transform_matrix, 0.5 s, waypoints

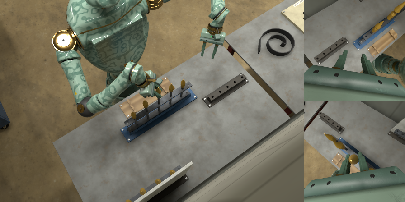R 456 4 294, 33 38 -87, 76 -65 1, 23. L 420 323 290, 32 -37 -87, -77 -64 -1, 42. Base. Camera 868 -253 1394, -33 17 -93, 55 83 -4
right matrix: 0.556 0.764 0.327 0.456 0.664 -0.645 0.377 0.004 0.499 0.008 -0.866 0.294; gripper: 0.023
left matrix: 0.555 -0.767 0.321 0.420 -0.670 -0.641 -0.374 0.323 0.493 -0.007 -0.870 0.290; gripper: 0.042
base: 0.000 0.000 0.000

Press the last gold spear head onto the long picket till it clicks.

right matrix: 0.561 0.764 0.317 0.456 0.663 -0.645 0.380 0.004 0.495 -0.003 -0.869 0.279; gripper: 0.000
left matrix: 0.556 -0.767 0.320 0.420 -0.670 -0.641 -0.374 0.323 0.492 -0.007 -0.870 0.289
